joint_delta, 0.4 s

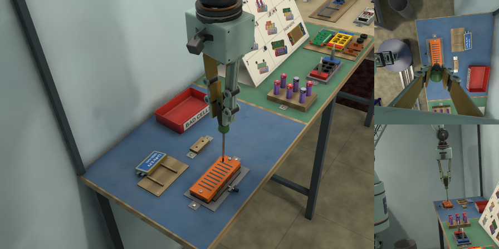R joints -1 29 129 -1 21 -75, 605 9 213, 1 -1 -100, 97 -22 1, 30. Torso joints 220. Base. Camera 186 601 771, 52 -58 -63, -78 -61 -8

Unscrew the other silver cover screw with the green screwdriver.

R489501499512502816470 B500500500
